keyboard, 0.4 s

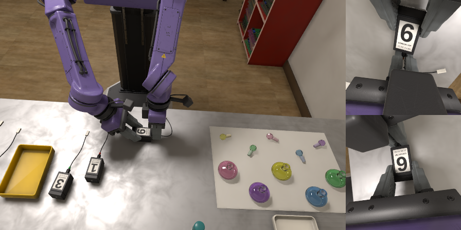R -64 653 418, 61 79 -2, -3 0 -100, 35. L 1 657 417, 0 98 -19, 4 19 98, 9. Camera 682, 6 80 60, 100 -8 0

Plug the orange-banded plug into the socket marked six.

R> x10 L> a2 x9
